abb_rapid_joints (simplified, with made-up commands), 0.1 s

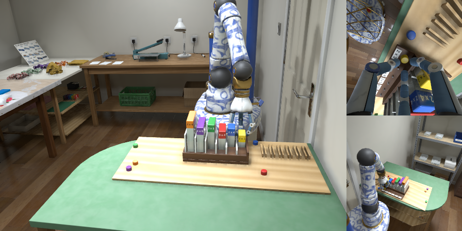R joints -20 4 0 138 -6 29 25, 372 97 65, 16 0 -99, 99 0 16, 26, tips 0 -19 147, 19 12 148, -18 11 148. Torso joints 514. Base. Camera 1473 51 596, -91 -19 -38, -18 98 -5
MoveAbsJ [-20.0,4.2,-0.5,138.1,-5.9,29.0,24.6], v10, fine, tool0;
g_MoveTo 25.9;
Set_thumb [0.0,-19.1,146.5];
Set_index [19.1,11.6,147.7];
Set_middle [-18.2,11.2,147.6];
Set_torso [513.5];
Set_base [0.0,0.0,0.0];

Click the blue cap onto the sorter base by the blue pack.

MoveAbsJ [-20.0,4.3,-0.5,138.1,-5.9,29.0,24.6], v10, fine, tool0;
g_MoveTo 22.7;
Set_thumb [0.0,-19.3,146.5];
Set_index [16.3,9.9,146.6];
Set_middle [-16.8,9.6,146.6];
Set_base [-0.1,-0.1,0.0];
